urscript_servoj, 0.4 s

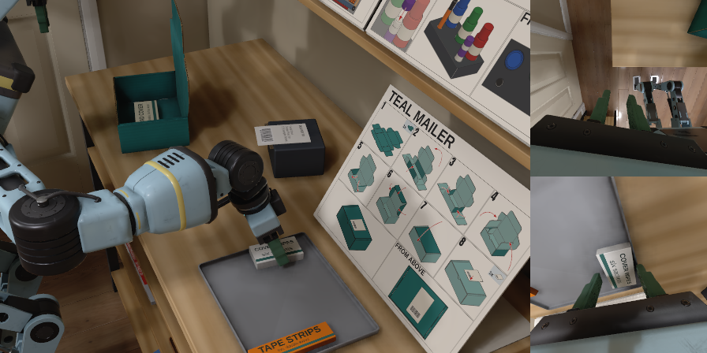R joints 143 81 -111 95 -95 70 23, 533 -549 852, 34 -5 -94, 15 99 0, 62. L joints 154 80 -88 135 -63 108 -136, 327 341 983, 1 -1 -100, -25 -97 0, 30. Torso joints 305. Base. Camera 108 -1347 1667, 37 72 -59, 89 -45 0
servoj([2.5014, 1.4206, -1.9354, 1.6534, -1.6548, 1.2216, 0.4019]) # right
rq_move(112) # right
servoj([2.6831, 1.4002, -1.5402, 2.3515, -1.1071, 1.8784, -2.3710]) # left
rq_move(185) # left
set_torso([0.305])
set_base([0.000, 0.000, 0.0000])

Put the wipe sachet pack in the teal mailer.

servoj([2.4825, 1.4111, -1.9407, 1.6393, -1.6551, 1.1979, 0.3994]) # right
servoj([2.6826, 1.3988, -1.5405, 2.3507, -1.1074, 1.8781, -2.3705]) # left
